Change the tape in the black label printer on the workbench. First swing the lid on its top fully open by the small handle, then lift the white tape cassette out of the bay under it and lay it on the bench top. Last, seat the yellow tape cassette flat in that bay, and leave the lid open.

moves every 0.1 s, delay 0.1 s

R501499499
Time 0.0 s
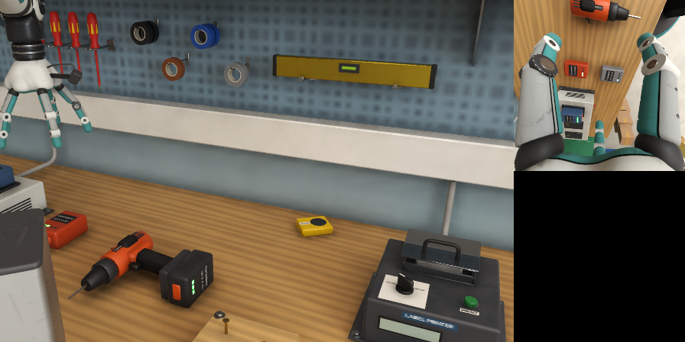C522 R389577492500600500407500463158t500410647i585472647m553573647r447573647l415472647e408492394

Ri502499499l498499499
Ri510497495l490497495
Ri519494489l481494489
Ri518494489l482494489
Ri516495489l484495489
Ri512496490l488496490
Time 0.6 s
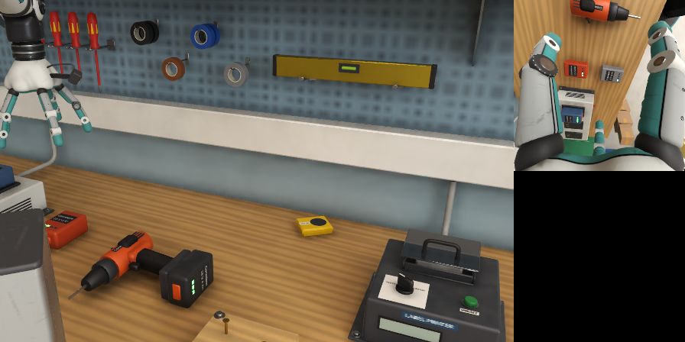C522 R389577492500600500407500463158t500410647i600467639m553573647r447573647l400467639e408492394

hold
Ri505499496l495499496
hold
R508500497501502501500t500504500i501500500m498497500r502497500l499500500
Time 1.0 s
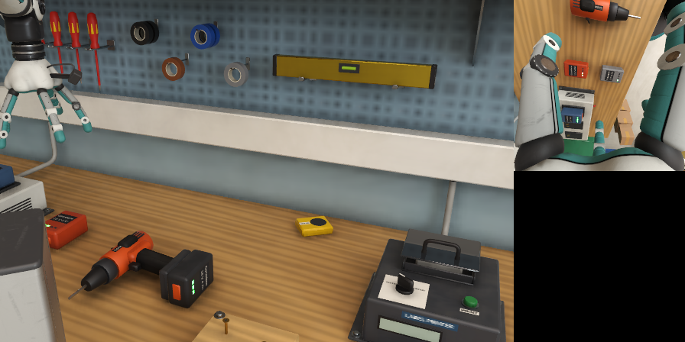C522 R389577492500600500407500463158t500410647i612464629m553573647r447573647l388464629e408492394

R519502494501506501500t500507500m496494500r504494500
R532503489502511502500t500510500m494492500r506492500
R542504487503514502500t500511500m494491500r506491500
R548505485502516502500t500509500m494491500r506491500
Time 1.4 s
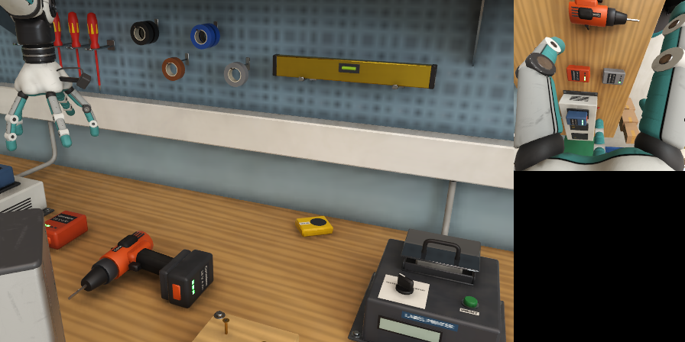C522 R396578490498600502404499472150t500417647i613464629m549567647r451567647l387464629e410490391

R549507484502516503500t500507500m494491500r506491500
R549507484503516503500t500505500m493491500r507491500
R549506485503517502500t500505500m493491500r507491500
R549506485502517502500t500506500m493491500r507491500
